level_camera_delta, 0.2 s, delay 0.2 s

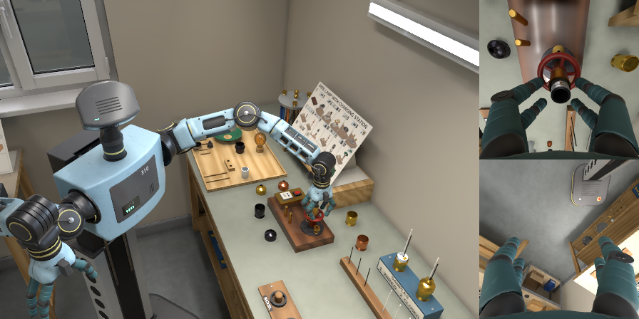R -379 751 533, 0 100 0, 50 0 86, 112, tips 19 -66 131, 19 66 131, -19 66 131, -19 -66 131. L 288 1034 1076, 2 100 1, 95 -3 32, 44, tips 19 30 131, 19 -30 131, -19 -27 131, -19 27 131. Base. Camera 1175, 0 59 80, 100 0 0

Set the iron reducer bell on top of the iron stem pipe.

R500500500 L500492500500500500499t500500500i500500500m500498500r500502500 B500500500
